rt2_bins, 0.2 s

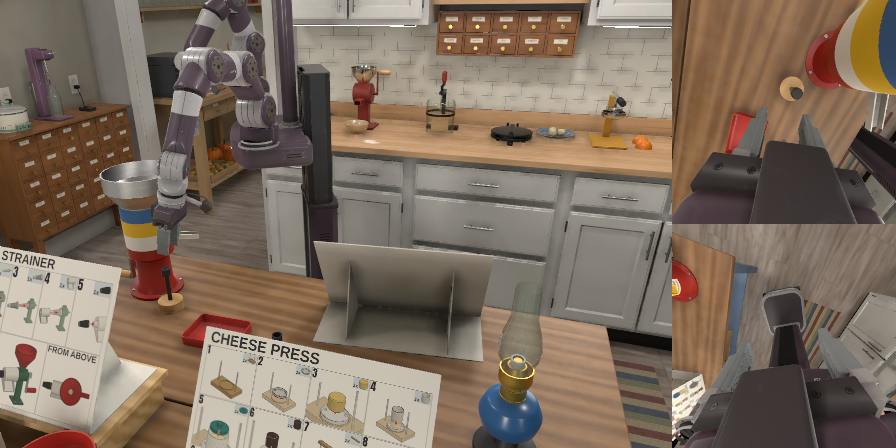R 280 -36 1167, 0 0 -100, 0 -100 0, 94. L 333 538 994, 21 -8 -97, -33 -94 1, 47. Base. Camera 110 1822 1588, -16 -90 -40, -98 18 -1

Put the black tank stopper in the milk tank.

0 128 128 128 128 128 128 0 137 115 114 127 126 100 128 128 128 128
